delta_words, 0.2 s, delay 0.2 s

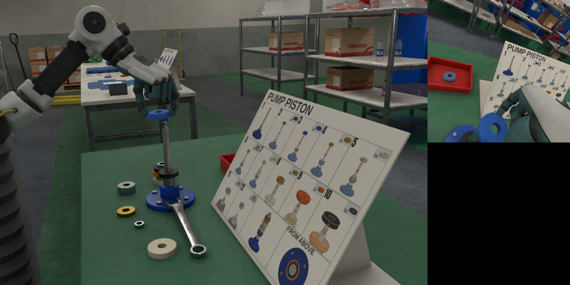R -129 181 871, 6 99 15, 98 -3 -17, 32, tips 15 13 124, 15 76 125, 7 45 63, -10 43 56, -22 41 51. Base. Camera 1209, -1 29 96, 100 4 0

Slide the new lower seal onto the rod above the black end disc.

R right 11 down 5 away 9 ccw 3 close 15t501510499i502490499m500500500r500499500l501499500
